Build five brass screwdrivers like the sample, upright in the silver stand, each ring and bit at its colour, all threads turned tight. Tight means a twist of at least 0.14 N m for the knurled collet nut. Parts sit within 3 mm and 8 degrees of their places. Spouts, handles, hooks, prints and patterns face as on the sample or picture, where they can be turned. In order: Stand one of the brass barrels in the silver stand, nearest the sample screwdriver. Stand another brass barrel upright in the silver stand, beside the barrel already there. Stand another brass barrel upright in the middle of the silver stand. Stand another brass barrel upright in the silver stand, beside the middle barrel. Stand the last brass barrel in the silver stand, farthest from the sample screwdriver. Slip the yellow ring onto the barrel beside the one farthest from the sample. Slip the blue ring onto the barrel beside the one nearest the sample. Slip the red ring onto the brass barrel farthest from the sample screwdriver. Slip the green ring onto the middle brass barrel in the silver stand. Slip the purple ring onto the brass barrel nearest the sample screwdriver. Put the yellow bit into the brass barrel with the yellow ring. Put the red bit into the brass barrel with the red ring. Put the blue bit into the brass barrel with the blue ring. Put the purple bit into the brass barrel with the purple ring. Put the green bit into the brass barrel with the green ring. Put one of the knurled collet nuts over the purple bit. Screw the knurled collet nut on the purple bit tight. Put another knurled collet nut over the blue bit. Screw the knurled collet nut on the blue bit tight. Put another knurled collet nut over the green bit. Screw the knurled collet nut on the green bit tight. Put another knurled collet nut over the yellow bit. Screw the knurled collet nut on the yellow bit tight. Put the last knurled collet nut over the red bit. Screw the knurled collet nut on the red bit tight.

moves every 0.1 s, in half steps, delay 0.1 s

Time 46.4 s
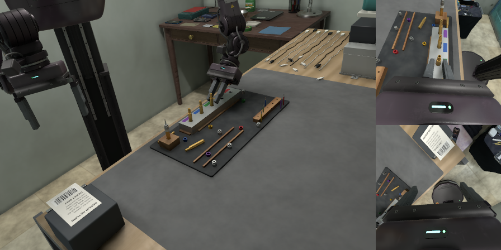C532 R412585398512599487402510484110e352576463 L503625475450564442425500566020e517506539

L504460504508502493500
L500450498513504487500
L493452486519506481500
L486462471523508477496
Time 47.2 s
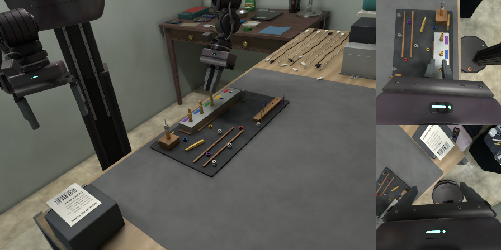C532 R412585398512599487402510484110e352576463 L501611466465586463430501571016e514498546

L471518428525508478500
L471524424525508478500
L469528426525510478500
L469528428525510478500e499556356
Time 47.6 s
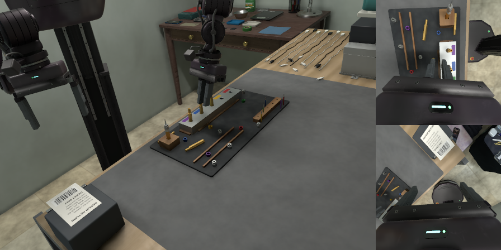C532 R412585398512599487402510484110e352576463 L495615450478596483435499576016e521510526

L470532432527510478500e482548347
L474532438527510478500
L477530448527510480500
L481526459527510482500
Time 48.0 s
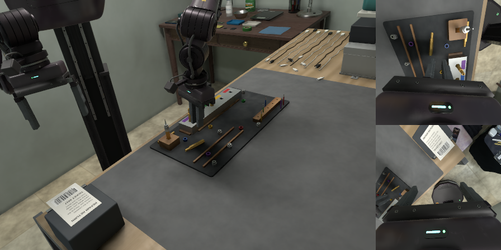C532 R412585398512599487402510484110e352576463 L490623435494600505440493580016e517522494

L486520473527510482500e437512388
L491514483523508483500e442498408
L495506492515506489500e456496437
L496502498508504493500e472498464
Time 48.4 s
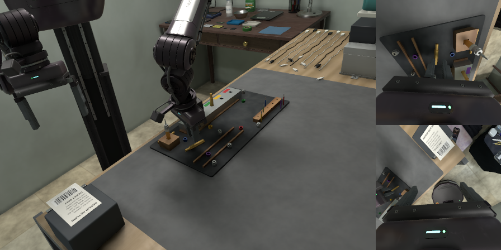C532 R412585398512599487402510484110e352576463 L487628428509597524444484582016e505525470

hold
hold
hold
L498498502
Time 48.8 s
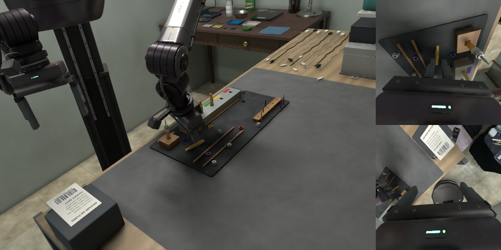C532 R412585398512599487402510484110e352576463 L487628427512595528445483582016e501524466

hold
hold
L498504502500498500500
L498512500500496500500e489502487
L496520500e485504485
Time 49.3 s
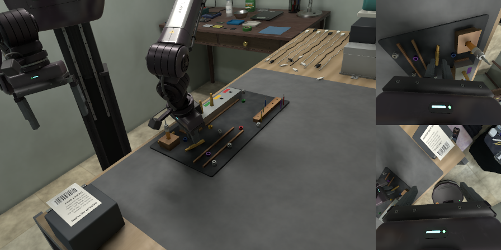C532 R412585398512599487402510484110e352576463 L487629427512595528444483581016e501524466

L496522500500498500500e483504483
L498518502
L498512500
L498506502
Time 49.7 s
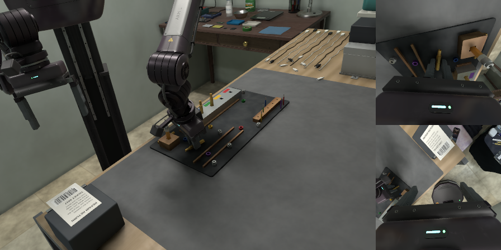C532 R412585398512599487402510484110e352576463 L487633427511595529443483580016e499525464

hold
hold
L498498502500500500484
hold
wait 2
